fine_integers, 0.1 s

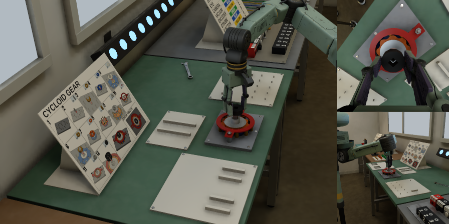R 612 3 94, 0 0 -100, 87 49 0, 48. Base. Camera 679 1383 912, 10 -85 -52, -99 -8 -6
61180,329,9435,15861,27111,-23,4773,0,0,0

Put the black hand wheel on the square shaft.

61214,299,8570,15856,27102,-14,4152,-4,-8,0
